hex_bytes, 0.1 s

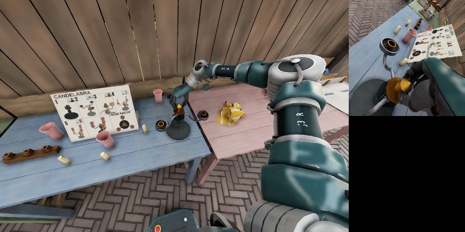R 27 446 483, -4 100 -2, -97 -4 -23, 24, tips 15 29 124, 21 70 125, 4 66 124, -13 63 122, -28 65 110. Base. Camera 660, 0 74 68, 100 0 0

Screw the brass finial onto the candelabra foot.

80D7FF7F27ED7D2A40E6F800800800800800800800800800800800800800800800800800800
